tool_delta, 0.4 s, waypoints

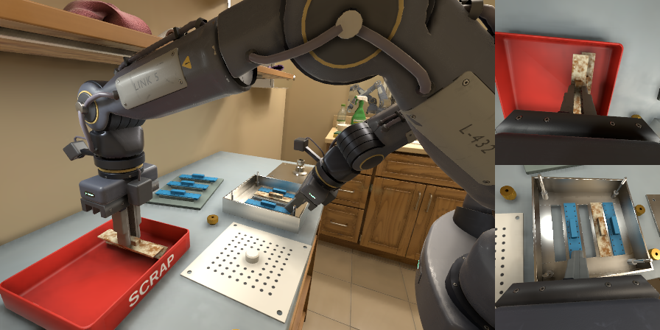R 117 274 509, -43 80 42, 49 -19 85, 0. L -202 252 347, -5 100 3, 34 -1 94, 11. Base. Camera 301, 1 31 95, 100 -3 0

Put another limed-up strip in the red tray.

R494499508501498499500 L503483519501494498519 B500500500
